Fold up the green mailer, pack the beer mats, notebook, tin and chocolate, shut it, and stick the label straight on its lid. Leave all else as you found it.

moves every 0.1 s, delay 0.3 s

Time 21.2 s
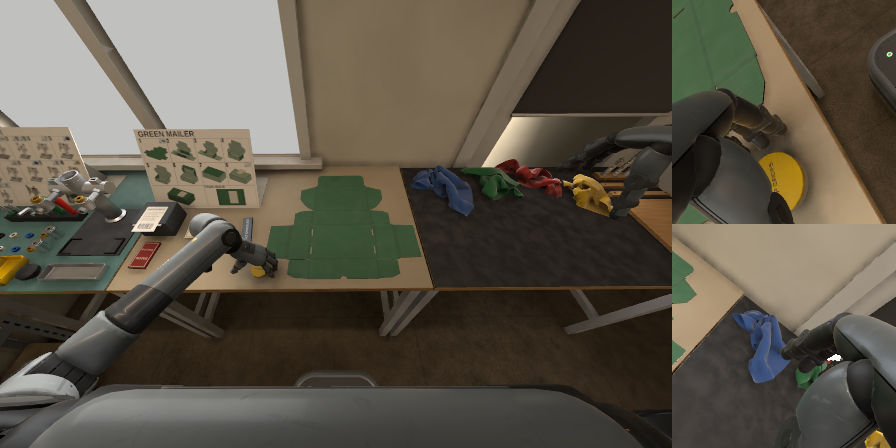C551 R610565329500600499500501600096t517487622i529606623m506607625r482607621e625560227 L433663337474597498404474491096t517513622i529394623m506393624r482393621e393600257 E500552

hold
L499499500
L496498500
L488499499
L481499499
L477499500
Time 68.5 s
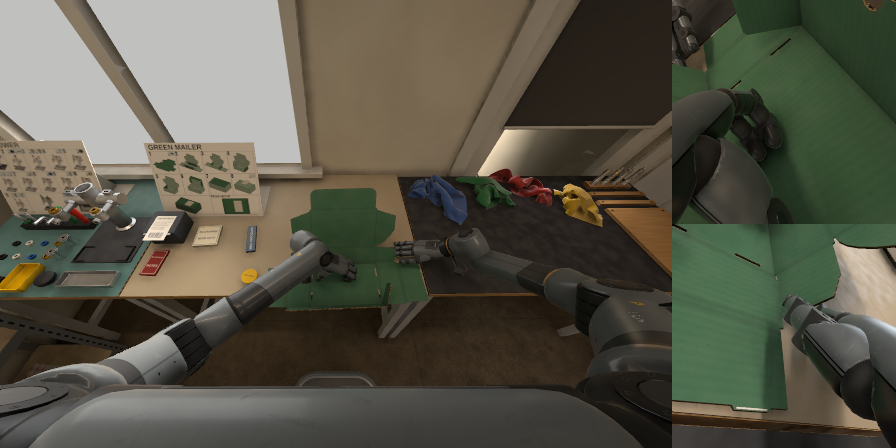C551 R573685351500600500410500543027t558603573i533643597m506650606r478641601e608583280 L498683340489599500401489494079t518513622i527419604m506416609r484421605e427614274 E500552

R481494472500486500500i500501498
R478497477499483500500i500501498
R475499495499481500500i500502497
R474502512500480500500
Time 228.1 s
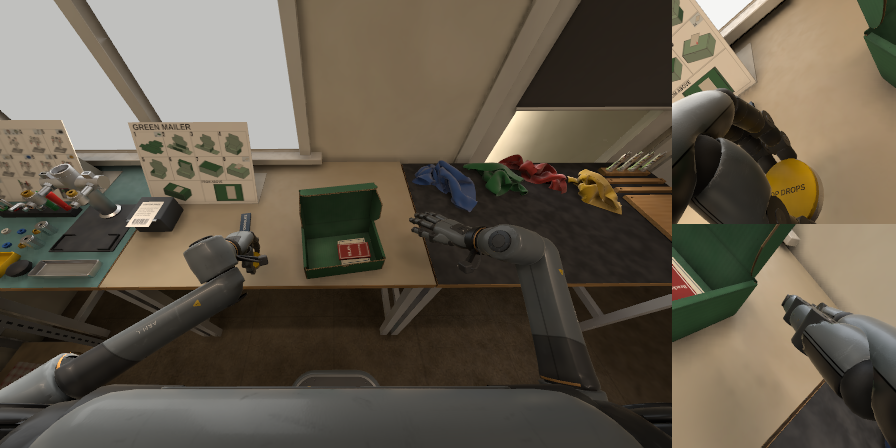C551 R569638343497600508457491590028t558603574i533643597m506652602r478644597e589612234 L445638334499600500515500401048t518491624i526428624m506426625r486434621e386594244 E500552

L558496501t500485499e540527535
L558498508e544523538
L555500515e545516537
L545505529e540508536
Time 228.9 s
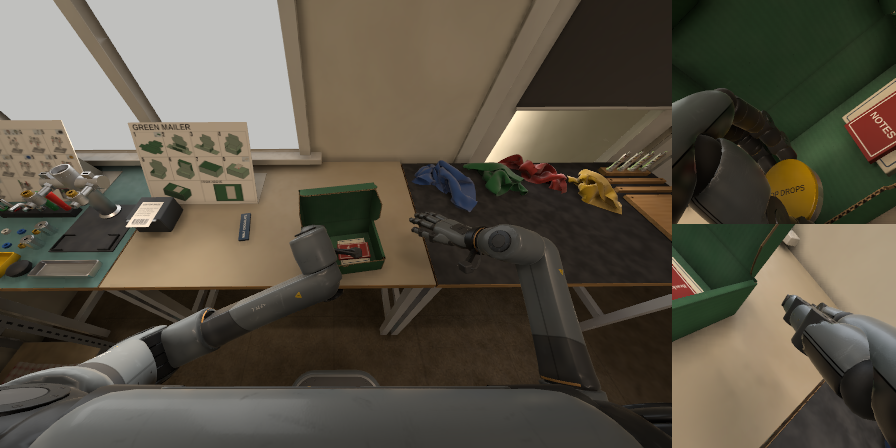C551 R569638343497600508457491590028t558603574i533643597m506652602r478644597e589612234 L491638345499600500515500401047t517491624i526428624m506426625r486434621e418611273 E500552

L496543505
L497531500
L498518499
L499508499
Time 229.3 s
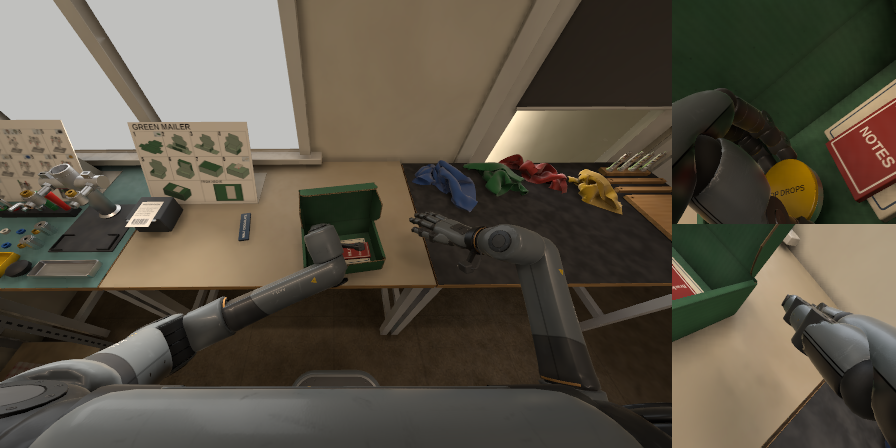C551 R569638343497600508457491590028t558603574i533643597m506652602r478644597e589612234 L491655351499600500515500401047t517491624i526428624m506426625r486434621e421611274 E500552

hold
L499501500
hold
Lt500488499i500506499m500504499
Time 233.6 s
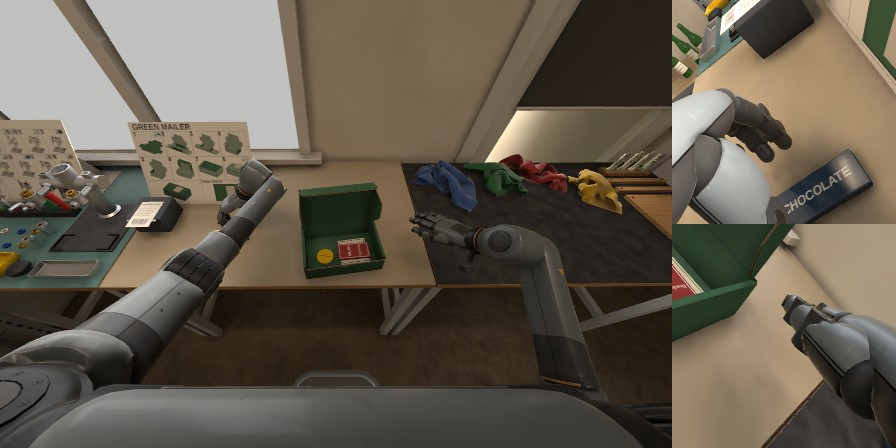C551 R569638343497600508457491590028t558603574i533643597m506652602r478644597e589612234 L413654385500600499598500519070t517497624i527411625m506410625r484410621e432595300 E500552

L500501500
L502503499
L503505499
L503505499
L502504499
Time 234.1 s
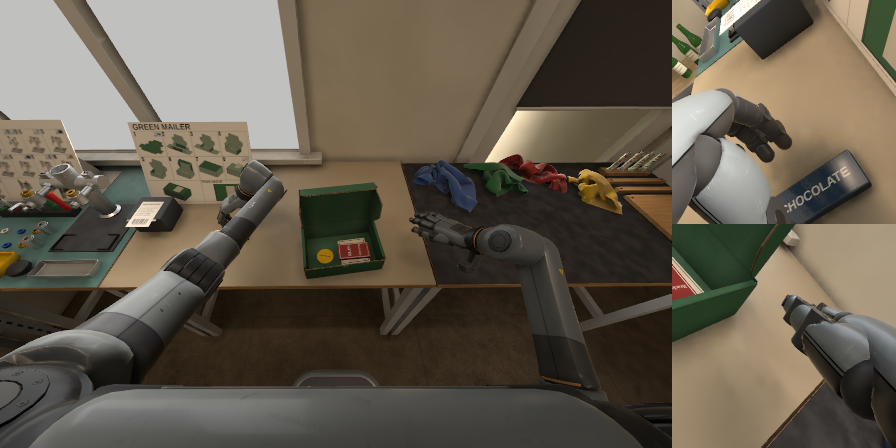C551 R569638343497600508457491590028t558603574i533643597m506652602r478644597e589612234 L414654385500600499598500519070t517497624i527411625m506410625r484410621e432595300 E500552

L502505499
L502505499
L502505500
L501506500
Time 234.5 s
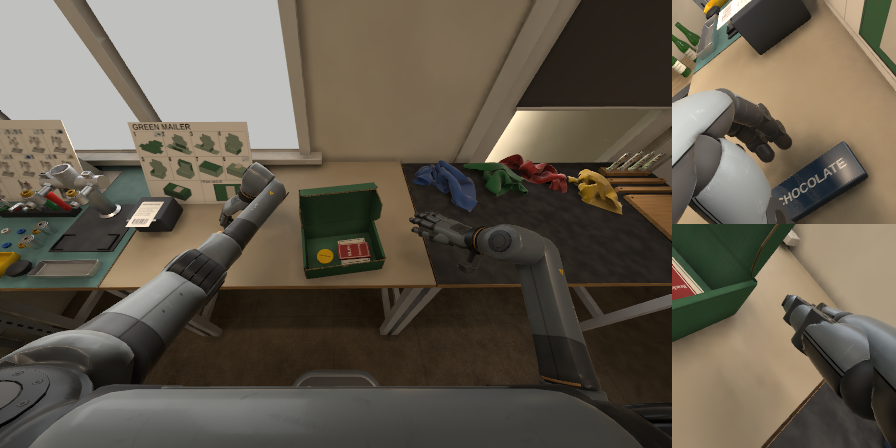C551 R569638343497600508457491590028t558603574i533643597m506652602r478644597e589612234 L415656384500600499598500519070t517497624i527411625m506410625r484410621e433596300 E500552

L500506500
L500505500
L500505500
L500505500
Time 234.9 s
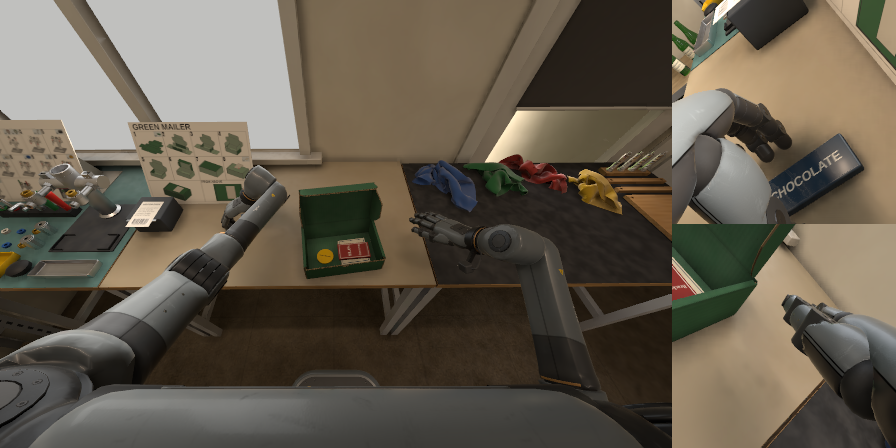C551 R569638343497600508457491590028t558603574i533643597m506652602r478644597e589612234 L415659384500600499598500519070t517497624i527411625m506410625r484410621e434595300 E500552

L500506500
L500500500
hold
L499500500
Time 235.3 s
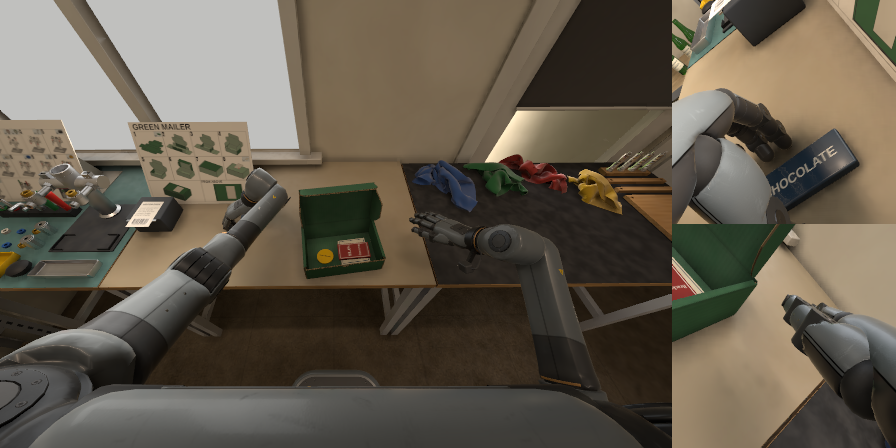C551 R569638343497600508457491590028t558603574i533643597m506652602r478644597e589612234 L415661385499600500598501519070t517497624i527411625m506410624r484410621e435595301 E500552

hold
hold
hold
Lt500496500i500505500m500504500r500504500
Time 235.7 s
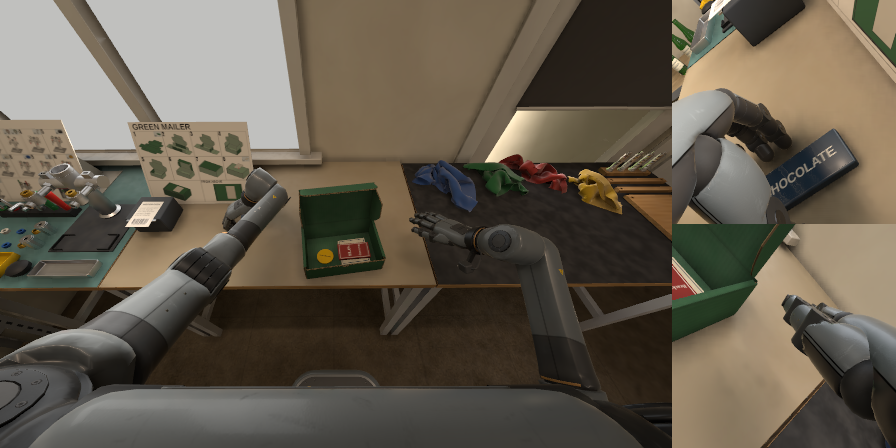C551 R569638342497600508457491590028t558603574i533643597m506652602r478644597e589612234 L415660384500600499598500519070t517497624i527411625m506410625r484410621e435595300 E500552

Lt500495500m500505500
Li500505500m500505500r500504500
Lt500496500i500505500m500505500r500504500
Lt500496500i500505500m500505500r500505500
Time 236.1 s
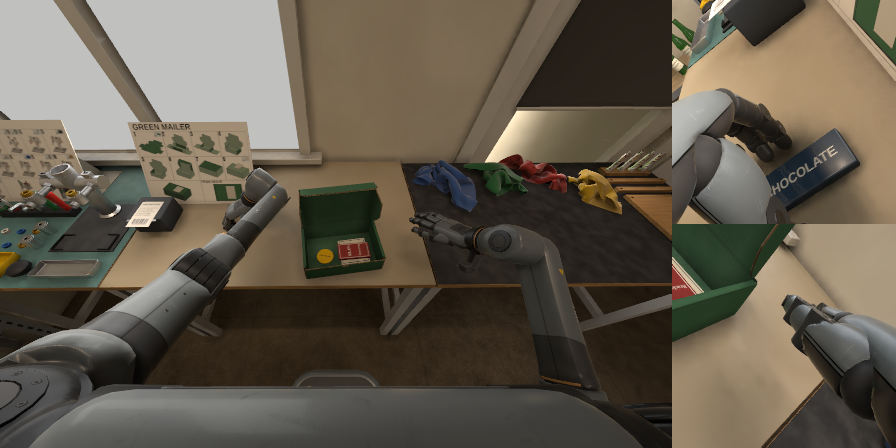C551 R569638343497600508457491590028t558603574i533643597m506652602r478644597e589612234 L415660384500600499598500519064t517494624i527414625m506413625r484413621e435595300 E500552

Lt500496500i500505500m500505500r500505500
Lt500496500i500505500m500505500r500505500
Lt500496500i500505500m500505500r500505500
Lt500496500i500505500m500505500r500505500
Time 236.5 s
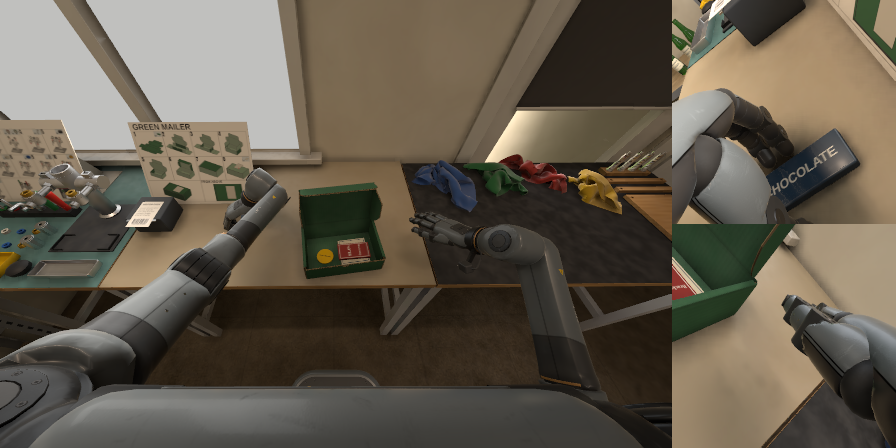C551 R569638343497600508457491590028t558603574i533643597m506652602r478644597e589612234 L415660384500600499598500519054t517489624i527420625m506419625r484418621e435595300 E500552

Lt500496500i500505500m500505500r500505500
L500501500t500496500i500505500m500505500r501506500
Lt500496500i500505500m500505500r500506500
Lt500495500i500505500m500506500r501506500
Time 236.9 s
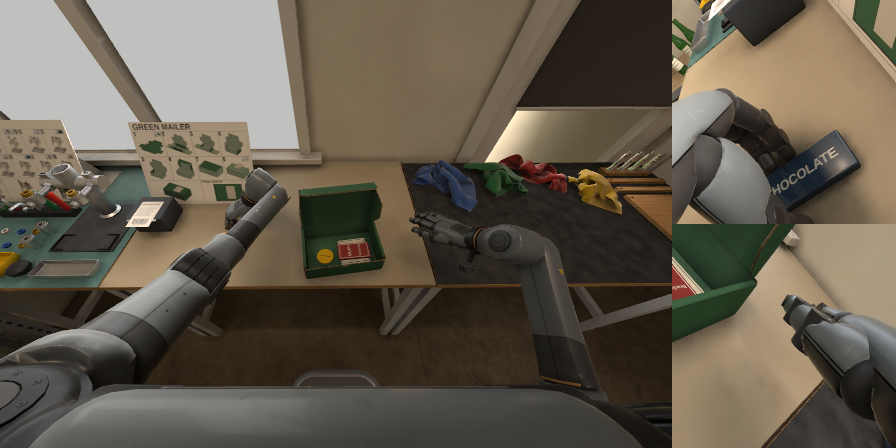C551 R569638343497600508457491590028t558603574i533643597m506652602r478644597e589613234 L415660384500600500598500519042t517485624i526427625m506426625r485425621e435595300 E500552

Lt500495500i500505500m500506500r501506500
Lt500494500i500505500m500506500r501506500
L499502499t500499500i500505500m500501500r501506500
Lt500496499i500501499m500501499r500502499
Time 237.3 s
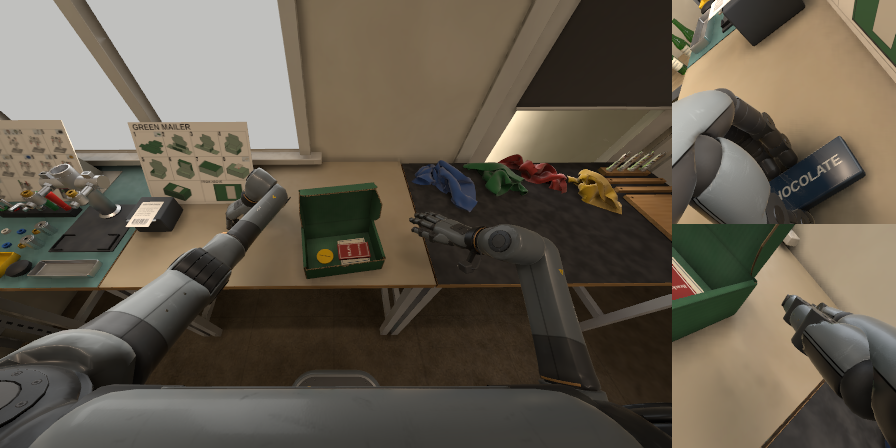C551 R569638343497600508457491590028t558603574i533643597m506652602r478644597e589612234 L415660385500600500598500519035t517483624i525432625m506431625r485431621e435595300 E500552

Lt501491499i500502499m500502499r500502499
Lt501487498i500503499m500503499r500502499
Lr500501500
Li500505499m500503499
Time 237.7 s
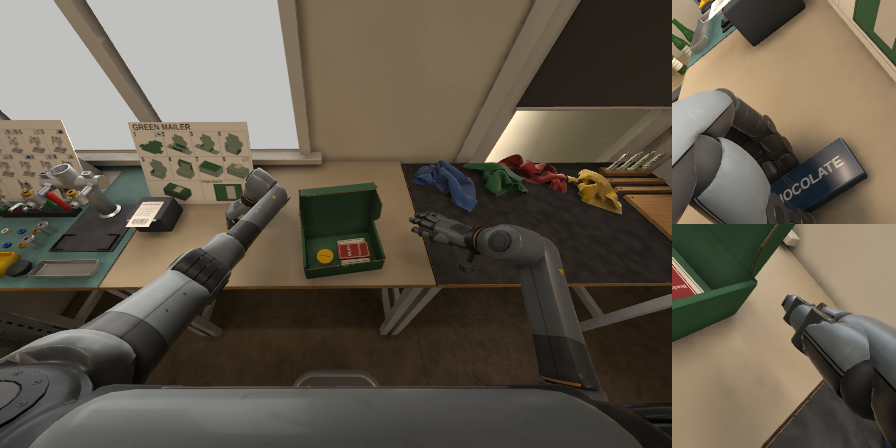C551 R569638343497600508457491590028t558603574i533643597m506652602r478644597e589612234 L415660385500600500598500519033t517483624i525434624m506433625r486434621e434595300 E500552

L499500500500500500500
L499495499r500502499
L500484496500502500500
L503468488501505500500
L505461478500510500500
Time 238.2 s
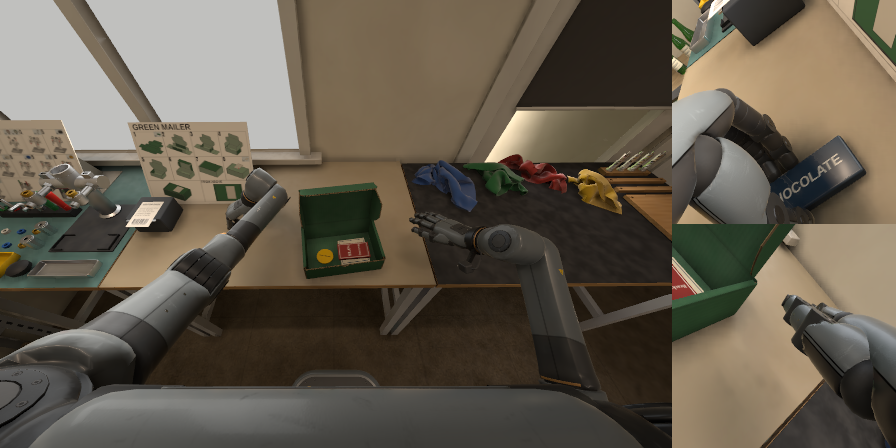C551 R569638343497600508457491590028t558603574i533643597m506652602r478644597e589613234 L415660384500600500598500519032t517482624i525434625m506433625r486434621e434596300 E500552

L506467470500518500500
L508477467500525500500
L509486467499527500500e468514458
L510490469499527500500
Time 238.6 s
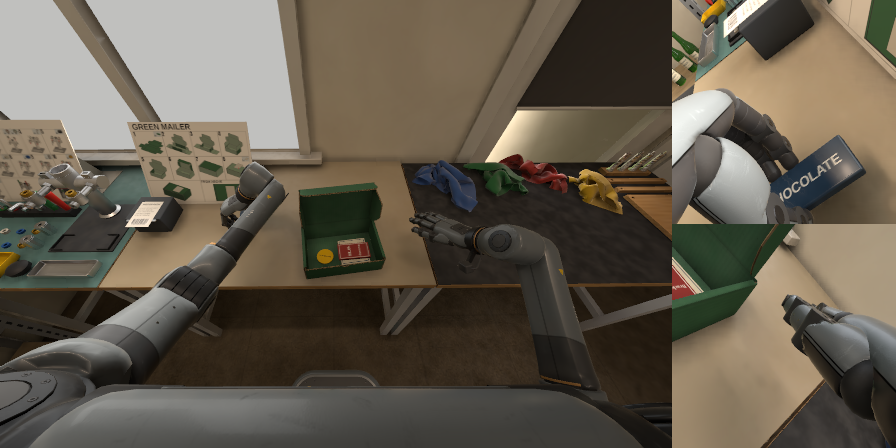C551 R569638343496600508457491590028t558603574i533643597m506652602r478644597e589612234 L417646376500600501600500502032t517482624i525434625m506433625r486434621e424604287 E500552

L512492469499528500500
L517492468499528500500
L525492466499527500500t499489499m500504499r500501500
L533493465499527499500
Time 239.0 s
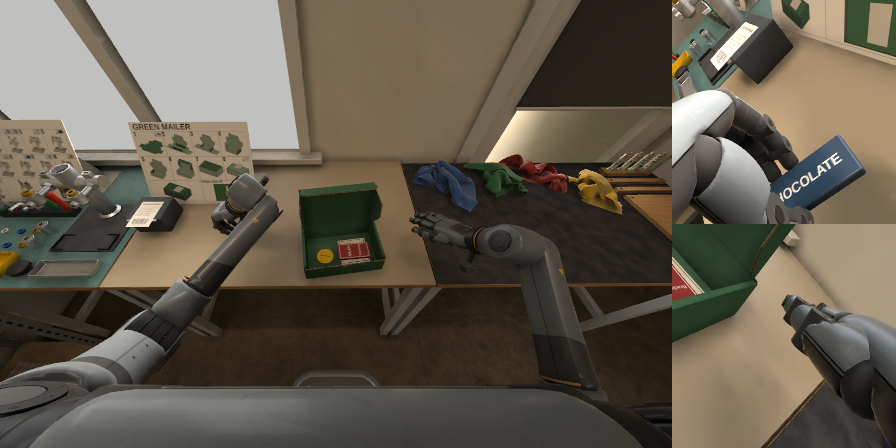C551 R569638343497600508457491590028t558603574i533643597m506652602r478644597e589612234 L421641363500600501594500466032t517482624i525434625m506433625r486434621e411609269 E500552

L540494465499526499500e485497473
L545495465500525500500e488496478
L546496464500524500500e491497482
L548496467499524499500e495498488
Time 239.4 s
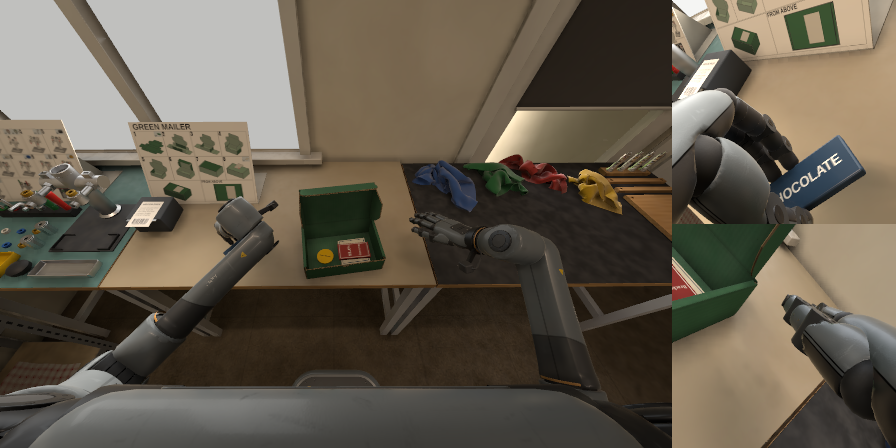C551 R569638343497600508457491590028t558603574i533643597m506652602r478644597e589613234 L433637348500600500572500431032t516481624i525434625m506433625r486434621e403609254 E500552

L550496473499523499500e501500498
L554497483499521499500t502489498r500501500e509504511
L557498496500517500500e519509524
L559499506500515500500e527510533
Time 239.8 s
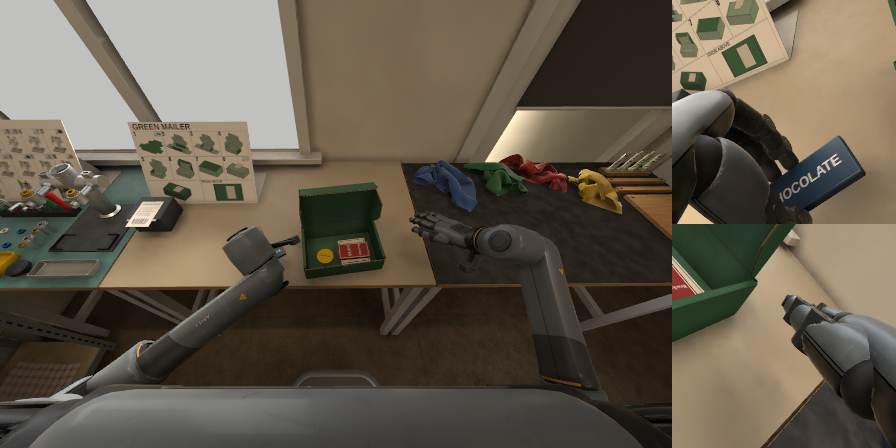C551 R569638343497600508457491590028t558603574i533643597m506652602r478644597e589612234 L457635332500600500539500408032t516481624i525434625m506433625r486434621e401608249 E500552

L559499510499514499500e531509535
L558500514499512499500e534507535
L555501520500509499500e538504535
L552502526500505499500e540500534
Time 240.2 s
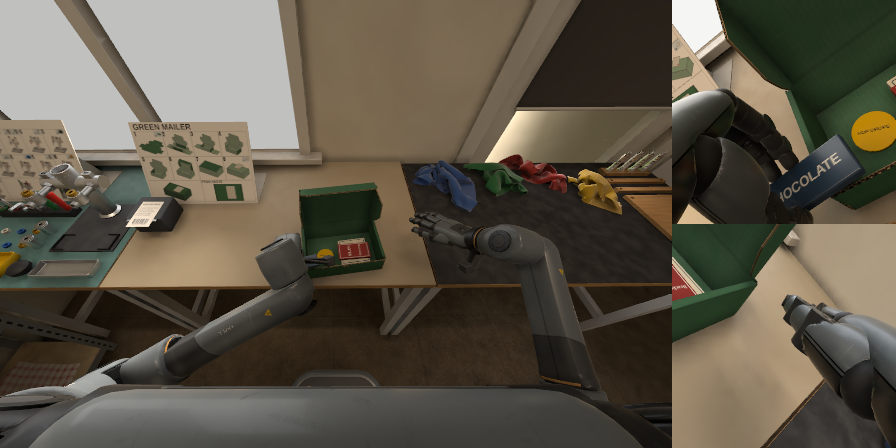C551 R569638343497600508457491590028t558603574i533643597m506652602r478644597e589613234 L479635332499600500518500402032t517481624i525433625m506433625r486434621e412612262 E500552

L550504532500502499500
L540511535
L522527534
L507537527
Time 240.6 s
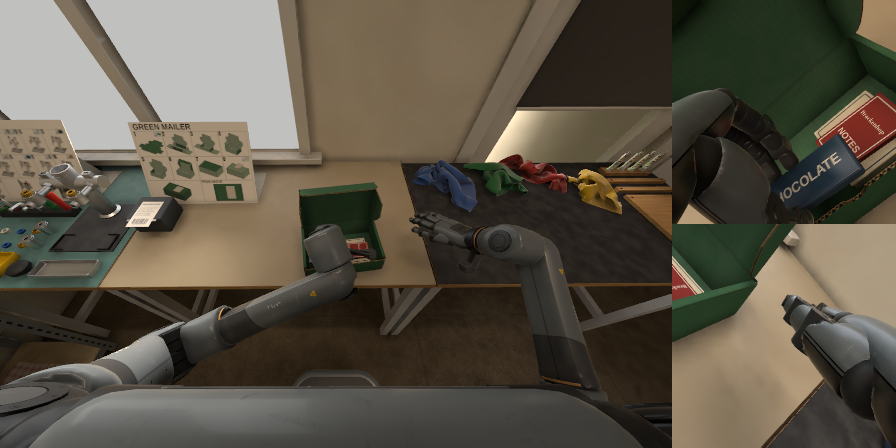C551 R569638343497600508457491590028t558603574i533643597m506652602r478644597e589612234 L502635341500600499506499400032t517481624i525433625m506433625r486434621e429612277 E500552

L500536514501500499500
L498528504
L498519500e497501498
L499511500
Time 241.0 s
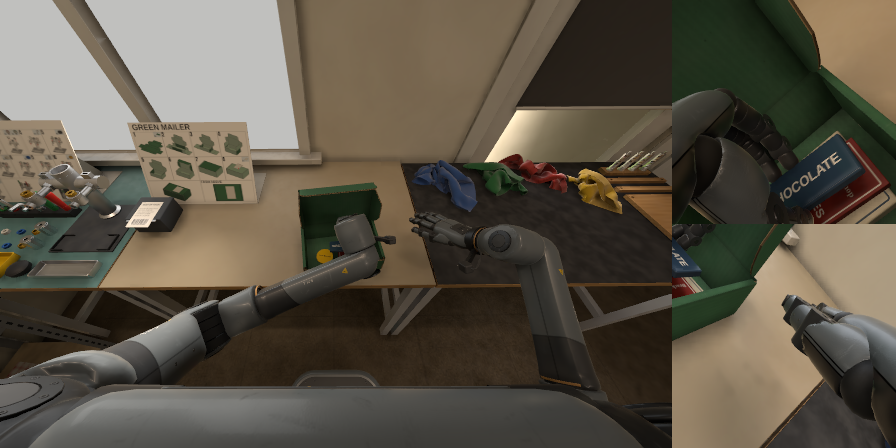C551 R569638343497600508457491590028t558603574i533643597m506652602r478644597e589612234 L511647354500600499506499400032t517481624i525433625m506433625r486434621e436611281 E500552

hold
hold
L499500500t500491499i500505499
L499499500t500496500i500502500m500502500
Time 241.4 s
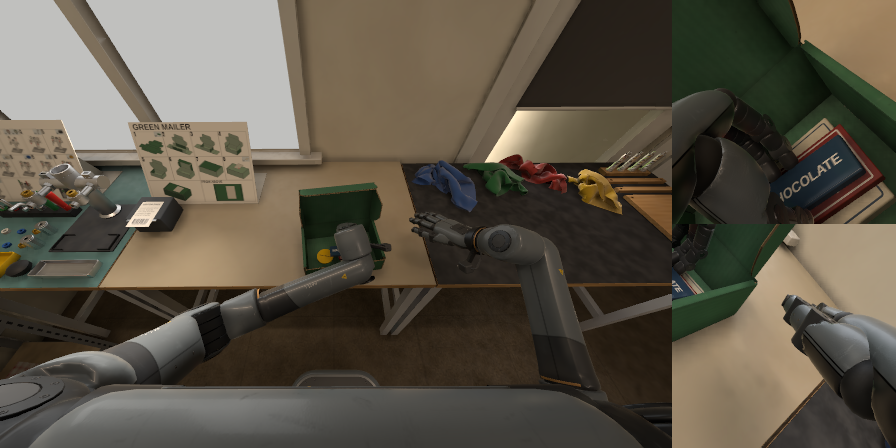C551 R569638343497600508457491590028t558603574i533643597m506652602r478644597e589613234 L511654354500600500505500400032t517481624i525433625m506433625r486434621e435611281 E500552

Lt500501500i500499500m500499500r500499500
Lt500501500
Lt500501500i500498500m500498500r500498500
Lt500502500i500497500m500497500r500497500
